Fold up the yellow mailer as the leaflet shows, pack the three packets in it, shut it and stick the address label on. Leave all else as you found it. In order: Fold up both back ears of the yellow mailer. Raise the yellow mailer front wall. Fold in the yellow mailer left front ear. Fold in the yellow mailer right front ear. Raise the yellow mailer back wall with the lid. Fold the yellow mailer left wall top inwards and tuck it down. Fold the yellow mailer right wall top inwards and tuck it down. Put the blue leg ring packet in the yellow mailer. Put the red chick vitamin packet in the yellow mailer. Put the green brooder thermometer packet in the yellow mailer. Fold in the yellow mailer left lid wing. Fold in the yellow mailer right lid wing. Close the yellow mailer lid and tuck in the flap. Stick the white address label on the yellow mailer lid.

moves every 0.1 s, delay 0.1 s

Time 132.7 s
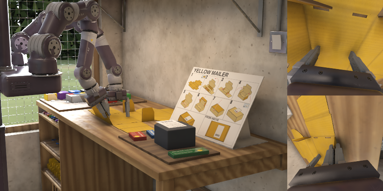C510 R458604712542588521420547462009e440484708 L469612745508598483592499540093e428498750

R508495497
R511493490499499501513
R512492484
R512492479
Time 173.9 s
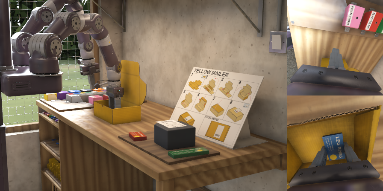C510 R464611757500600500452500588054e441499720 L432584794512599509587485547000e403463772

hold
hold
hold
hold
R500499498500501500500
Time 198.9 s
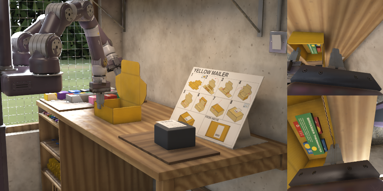C510 R447602746500600500412500452003e432484714 L472575797540585465586478546000e410480784

hold
hold
hold
hold
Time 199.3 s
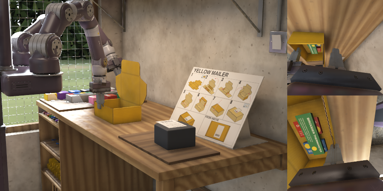C510 R447602746500600500412500453003e432484714 L472576797540585465586478546000e410480784

hold
hold
L500499498
L500498497
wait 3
L491500499
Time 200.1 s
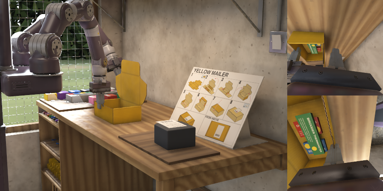C510 R447602746500600500412500452003e432484714 L472575797540585465586478546000e410479784

L482501498500501500510
L479501494500501500508
L482500490500501500512
L488499489499500500500
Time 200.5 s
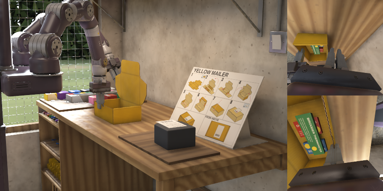C510 R447602746500600500412500452003e432484714 L466576796540585465586478546008e408477785

L493499489498500499522
L498499489497501499500
L501499489497501498515
L504498487496501498500
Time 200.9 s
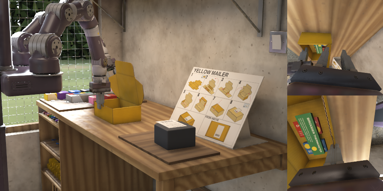C510 R447602745500600500412500453003e432484714 L463576792541583463586478546039e407475784

L507498484496501498506
L511497481495501497500
R499499499500499499500 L513497479494502497500
R499499499 L513499478493502497500
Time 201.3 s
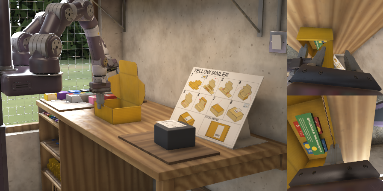C510 R447602746500600500412500453003e432484714 L466575787543580457586478546060e408476783

L512501478493501498484
L511503482492500501500
L510503486492500503473
L506503490494500503500
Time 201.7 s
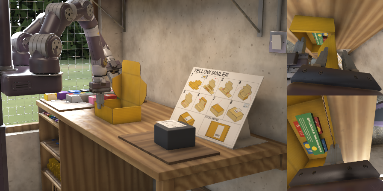C510 R447602745500600500412500453003e432484714 L471576779543574448587482546044e412480782

L501502491497500501483
L499501492500500498500
L499501493502500497494
L499501494502500498494
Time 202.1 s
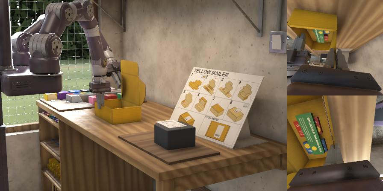C510 R447602745500600500411500454003e432484714 L472577776541572444587486547012e414482782

hold
hold
hold
L502501497501499499490
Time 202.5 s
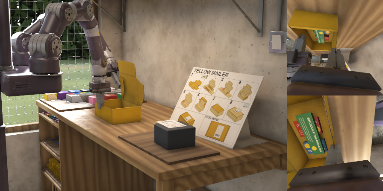C510 R447602745501600500411501455003e432484714 L471577775542572445588484546006e414481782

hold
hold
hold
hold
L506500497500500500518
